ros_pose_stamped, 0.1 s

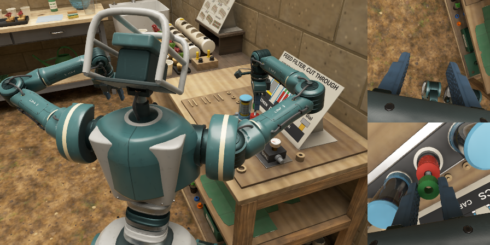R 526 -302 173, 0 0 -100, 99 13 0, 26. L 406 272 235, 34 0 -94, 0 -100 0, 51. Base. Camera -613 -270 834, 81 20 -55, 22 -98 -4
right_pose: {position: {x: 0.5260, y: -0.3018, z: 0.1732}, orientation: {x: 0.659, y: 0.752, z: -0.001, w: 0.001}}
right_gripper: {position: 0.0263}
left_pose: {position: {x: 0.4060, y: 0.2717, z: 0.2348}, orientation: {x: -0.985, y: -0.001, z: -0.172, w: 0.002}}
left_gripper: {position: 0.0511}
base: {forward: 0.0000, left: 0.0000, turn_left: 0.000}

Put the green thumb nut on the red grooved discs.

right_pose: {position: {x: 0.5262, y: -0.3005, z: 0.1675}, orientation: {x: 0.660, y: 0.752, z: 0.000, w: 0.001}}
right_gripper: {position: 0.0174}
left_pose: {position: {x: 0.4059, y: 0.2718, z: 0.2346}, orientation: {x: -0.985, y: -0.001, z: -0.172, w: 0.002}}
base: {forward: -0.0001, left: -0.0001, turn_left: 0.000}
